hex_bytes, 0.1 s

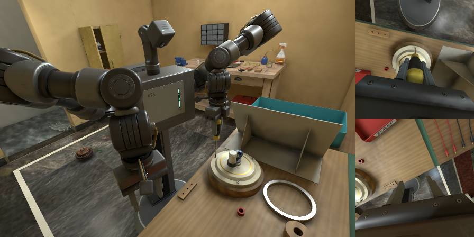R -105 386 288, 0 100 0, -83 0 -56, 56. L 137 405 619, 1 100 0, 66 -1 75, 29. Base. Camera 634, -3 48 88, 100 7 0

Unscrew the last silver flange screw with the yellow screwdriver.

8008008008008008007D17F880880480180756EFFF800800800
